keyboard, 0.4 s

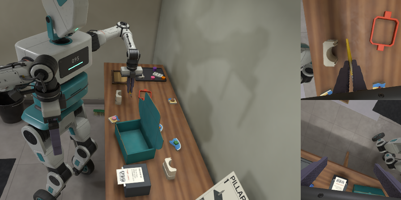R -245 597 558, 0 100 0, -40 0 91, 128. L -23 851 1248, 0 100 1, 97 -1 26, 8. Base. Camera 955, 8 59 81, 99 -13 0

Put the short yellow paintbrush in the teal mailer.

L> a25 s90 q2 x1
